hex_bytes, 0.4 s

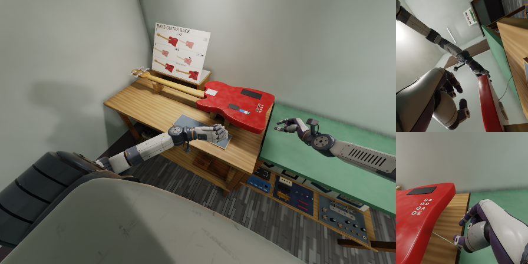R 419 530 439, -57 66 49, 59 -8 80, 11, tips 15 29 125, 15 65 125, 7 44 74, -10 40 66, -21 39 59. L 122 491 391, 77 8 64, -63 26 73, 5, tips 17 -32 106, 18 -61 108, 7 -44 74, -10 -40 66, -22 -39 59. Base. Head 26 53. Camera 1440, 0 80 60, 100 0 0

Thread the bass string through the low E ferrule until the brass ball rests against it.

A278C35F57876A46A1E39800800800800800800800800800800800800800800800800800800800800800F14800800800800800800800800800800800800800800800800800800800800
